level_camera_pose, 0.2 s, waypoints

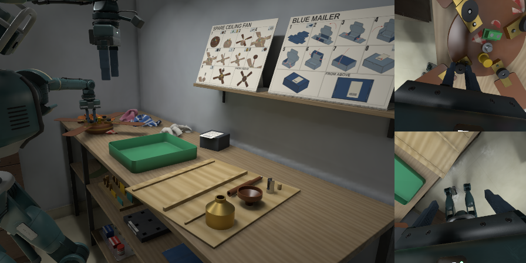R -235 54 783, 0 100 0, 9 0 -100, 110. L -624 383 1629, 0 100 0, 89 0 46, 23. Base. Camera 477, 0 26 96, 100 -1 0
R441513446500600500509500400110 L344596657500600500589500546023 B500500500

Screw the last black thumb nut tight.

L344596657500600501600500497000
